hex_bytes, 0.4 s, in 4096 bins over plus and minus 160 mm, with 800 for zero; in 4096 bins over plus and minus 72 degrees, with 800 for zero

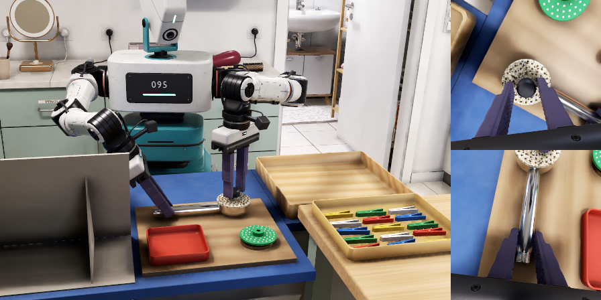R -128 599 1178, 52 85 11, 21 0 -98, 25. L 35 561 1213, 0 100 0, -63 0 -78, 38. Base. Camera 634, 1 35 94, 100 -2 0

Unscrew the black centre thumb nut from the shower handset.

800800800800800800FF37FD7FE8038017FFD18B32800800800
